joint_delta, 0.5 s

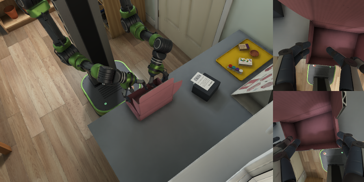R joints -15 5 106 43 -75 111, 543 -5 845, 28 19 -94, -13 -96 -24, 99, tips 0 -59 145, 12 57 147, -12 57 147. L joints -2 6 105 40 -91 95, 561 137 831, 29 0 -96, 3 -100 1, 43, tips 0 30 146, 12 -29 146, -12 -32 148. Torso joints 583. Base. Camera 1076 -256 1845, -47 22 -86, 55 83 -9

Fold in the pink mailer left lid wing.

R407573270379595395499t500500500i500500500m500500500 L731631302735396519499i500500501m500503499 B500500500
